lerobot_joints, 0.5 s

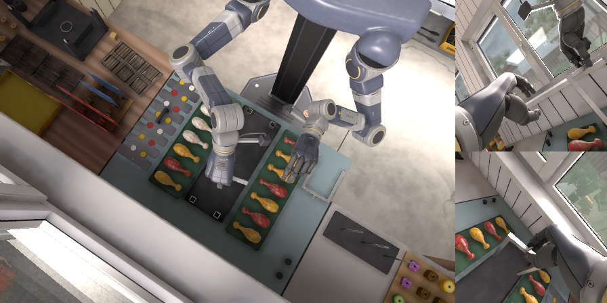R joints 7 92 -59 65 60 -88 32, 604 19 268, -4 2 -100, 94 34 -3, 6, tips 17 40 124, 21 62 127, 3 60 125, -10 40 66, -22 39 59. L joints 58 39 -83 133 -28 -67 53, 509 177 265, 84 8 -53, -53 -6 -85, 36, tips 15 -21 124, 24 -72 125, 6 -72 125, -10 -40 66, -22 -39 59. Torso joints 509. Base. Camera 703 85 1135, -18 -12 -98, -52 85 0
{"right_j1.pos": 7.2, "right_j2.pos": 92.4, "right_j3.pos": -59.3, "right_j4.pos": 65.1, "right_j5.pos": 60.0, "right_j6.pos": -88.0, "right_j7.pos": 31.8, "right_grip.pos": 6, "right_thumb_x.pos": 16.6, "right_thumb_y.pos": 40.2, "right_thumb_z.pos": 124.3, "right_index_x.pos": 20.6, "right_index_y.pos": 62.3, "right_index_z.pos": 127.3, "right_middle_x.pos": 2.6, "right_middle_y.pos": 59.5, "right_middle_z.pos": 125.5, "right_ring_x.pos": -9.8, "right_ring_y.pos": 39.9, "right_ring_z.pos": 65.9, "right_little_x.pos": -21.6, "right_little_y.pos": 39.4, "right_little_z.pos": 59.4, "left_j1.pos": 57.8, "left_j2.pos": 38.9, "left_j3.pos": -83.5, "left_j4.pos": 133.5, "left_j5.pos": -28.4, "left_j6.pos": -66.9, "left_j7.pos": 53.0, "left_grip.pos": 38, "left_thumb_x.pos": 14.8, "left_thumb_y.pos": -21.1, "left_thumb_z.pos": 124.1, "left_index_x.pos": 23.7, "left_index_y.pos": -72.2, "left_index_z.pos": 125.4, "left_middle_x.pos": 6.3, "left_middle_y.pos": -72.2, "left_middle_z.pos": 125.4, "left_ring_x.pos": -9.6, "left_ring_y.pos": -39.9, "left_ring_z.pos": 66.1, "left_little_x.pos": -21.5, "left_little_y.pos": -39.4, "left_little_z.pos": 59.4, "t1.pos": 508.7, "forward.pos": 0.0, "left.pos": 0.0, "turn_left.pos": 0.0}

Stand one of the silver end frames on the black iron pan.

{"right_j1.pos": 6.8, "right_j2.pos": 90.3, "right_j3.pos": -61.7, "right_j4.pos": 57.4, "right_j5.pos": 55.2, "right_j6.pos": -78.8, "right_j7.pos": 31.1, "right_grip.pos": 0, "right_thumb_x.pos": 18.3, "right_thumb_y.pos": 66.4, "right_thumb_z.pos": 112.0, "right_index_x.pos": 20.2, "right_index_y.pos": 49.6, "right_index_z.pos": 123.5, "right_middle_x.pos": 4.0, "right_middle_y.pos": 48.3, "right_middle_z.pos": 120.2, "right_ring_x.pos": -9.8, "right_ring_y.pos": 39.9, "right_ring_z.pos": 66.0, "right_little_x.pos": -21.4, "right_little_y.pos": 39.4, "right_little_z.pos": 59.5, "left_j1.pos": 69.4, "left_j2.pos": 41.8, "left_j3.pos": -84.8, "left_j4.pos": 135.0, "left_j5.pos": -11.2, "left_j6.pos": -66.3, "left_j7.pos": 47.7, "left_grip.pos": 38, "left_thumb_x.pos": 14.9, "left_thumb_y.pos": -21.0, "left_thumb_z.pos": 124.0, "left_index_x.pos": 24.0, "left_index_y.pos": -72.2, "left_index_z.pos": 125.4, "left_middle_x.pos": 6.2, "left_middle_y.pos": -72.4, "left_middle_z.pos": 125.3, "left_ring_x.pos": -9.6, "left_ring_y.pos": -39.9, "left_ring_z.pos": 66.2, "left_little_x.pos": -21.4, "left_little_y.pos": -39.3, "left_little_z.pos": 59.5, "t1.pos": 508.3, "forward.pos": 0.1, "left.pos": 0.0, "turn_left.pos": 0.0}
